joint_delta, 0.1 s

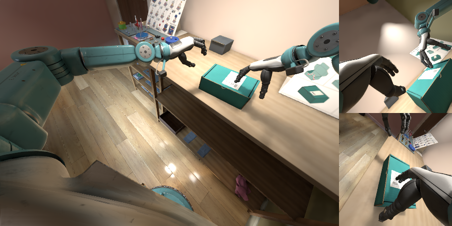R joints 97 30 -71 76 83 -72 -5, 642 -124 916, -6 -7 -100, 66 75 -9, 96, tips 15 -12 123, 21 106 124, 5 107 126. L joints 94 51 -87 99 124 2 -41, 661 107 976, 53 -55 -64, -45 46 -76, 44, tips 15 -17 125, 21 -77 125, 4 -77 125. Torso joints 187. Base. Camera 189 30 1229, 53 23 -81, 40 -92 0

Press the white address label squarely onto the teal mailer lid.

R502576517585508491540499t500501500i500500500m500500500 L497499502499499499500501t500500500i500500500m500500500 B500500500
